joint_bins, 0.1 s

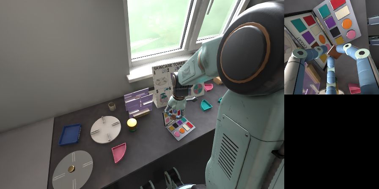R joints 22 7 123 0 40 -152, 328 -155 117, -3 -6 -100, -65 76 -3, 25, tips 0 -19 146, 18 10 146, -19 9 146. Torso joints 166. Base. Camera 54 177 669, 64 -29 -71, -41 -91 0

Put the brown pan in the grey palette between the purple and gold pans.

133 134 136 133 109 139 18 128 128 128 128 128 128 128 128 128 128 128 128 128
